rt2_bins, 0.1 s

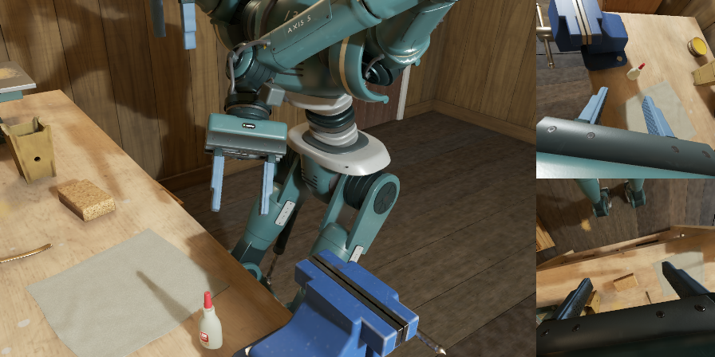R 353 5 1190, 0 0 -100, 0 100 0, 110. L 421 323 1023, 45 51 -73, 85 -49 18, 55. Camera 703 779 1354, -51 -71 -48, -81 58 0

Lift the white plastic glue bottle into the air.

0 128 128 128 128 128 128 0 138 132 116 140 132 118 127
